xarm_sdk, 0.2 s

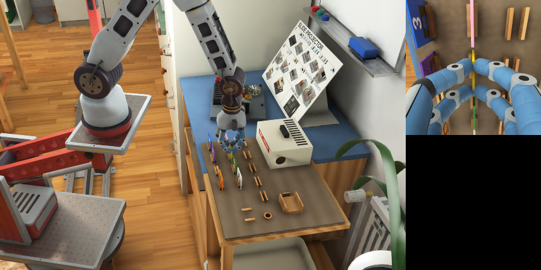R 722 -18 62, 1 0 -100, 94 34 1, 0, tips 19 -7 147, 18 8 147, -18 7 147, -18 -8 146. Base. Camera 821 -1081 924, -14 78 -61, 99 17 -1
arm.set_servo_cartesian([722.4, -18.3, 61.5, 179.6, 0.0, 109.9])
arm.set_gripper_position(0)
arm.move_thumb(18.7, -6.5, 147.2)
arm.move_index(18.4, 8.0, 146.7)
arm.move_middle(-18.4, 7.0, 147.1)
arm.move_ring(-18.4, -7.6, 146.3)
base.move(0.0, 0.0, 0.0)

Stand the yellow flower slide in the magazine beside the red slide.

arm.set_servo_cartesian([722.4, -18.3, 86.5, 179.6, 0.0, 109.8])
arm.move_thumb(18.7, 1.2, 143.7)
arm.move_index(18.4, -0.8, 142.8)
arm.move_middle(-18.4, -2.4, 142.9)
arm.move_ring(-18.4, 0.4, 142.5)
